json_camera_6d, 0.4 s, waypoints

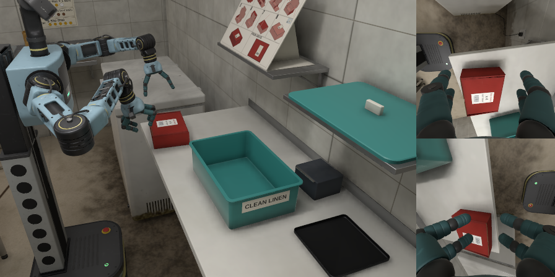R -245 -45 1333, 31 71 63, -92 39 2, 41, tips 19 -29 113, 19 29 113, -19 28 113, -19 -28 113. L -234 -233 1643, 21 90 39, 95 -28 13, 112, tips 19 66 131, 19 -66 131, -19 -66 131, -19 66 131. Base. Camera 1602, -1 -87 -48
{"right": {"position": [-0.245, -0.045, 1.333], "rotation": [0.230, 0.585, -0.778, -0.921, 0.388, 0.019], "gripper": 0.041, "thumb": [0.019, -0.029, 0.113], "index": [0.019, 0.029, 0.113], "middle": [-0.019, 0.028, 0.113], "ring": [-0.019, -0.028, 0.113]}, "left": {"position": [-0.234, -0.233, 1.643], "rotation": [-0.224, -0.342, 0.913, 0.951, -0.281, 0.128], "gripper": 0.112, "thumb": [0.019, 0.066, 0.131], "index": [0.019, -0.066, 0.131], "middle": [-0.019, -0.066, 0.131], "ring": [-0.019, 0.066, 0.131]}, "base": [0.000, 0.000, 0.000]}

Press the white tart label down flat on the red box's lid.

{"done": true}
